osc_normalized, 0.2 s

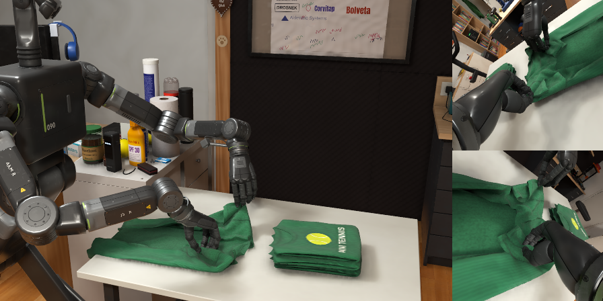R 525 -46 826, 5 -3 -100, 51 86 0, 0, tips 16 44 120, 21 58 124, 4 60 124, -12 59 122, -28 61 109. L 572 165 888, 8 3 -100, -37 93 0, 0, tips 16 -45 122, 21 -57 126, 4 -53 124, -13 -48 122, -27 -50 110. Base. Camera 982 -1191 1531, -30 90 -32, 95 32 0

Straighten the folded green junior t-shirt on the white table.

[0.005, 0.007, -0.001, 0.000, 0.000, 0.000, 1.00, -0.002, 0.022, -0.004, 0.000, -0.013, -0.001, 0.000, -0.009, 0.001, -0.001, -0.006, 0.000, 0.000, -0.006, 0.000, 0.000, 0.000, 0.000, 0.000, 0.000, 0.000, 1.00, 0.000, 0.000, 0.000, 0.000, 0.000, 0.000, 0.000, 0.000, 0.000, 0.000, 0.000, 0.000, 0.000, 0.000, 0.000, 0.000, 0.000, 0.000]
